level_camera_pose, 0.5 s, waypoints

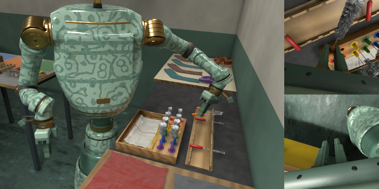R -352 600 671, 2 99 -13, -18 13 97, 15. L 321 530 915, -35 93 -8, -71 -32 -63, 13. Base. Camera 646, 2 43 90, 100 -5 0
R412650418502599487482513597015 L580633479465593492429468437013 B500500500

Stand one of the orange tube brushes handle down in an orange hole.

L577630481470592474414462465010
